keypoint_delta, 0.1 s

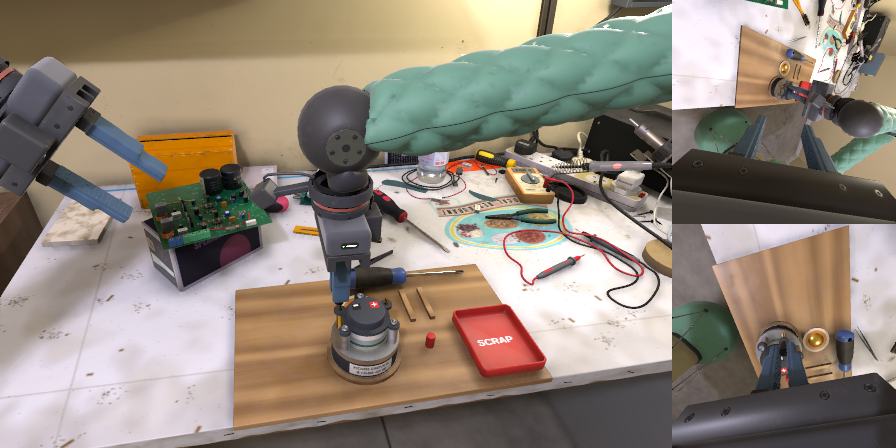R 7 383 426, 0 100 0, -16 0 99, 10. L -195 220 387, 70 71 12, 70 -71 13, 50. Camera 1261, 0 56 83, 100 -1 0

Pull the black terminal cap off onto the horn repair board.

R493492491498501510502501490 L500499500
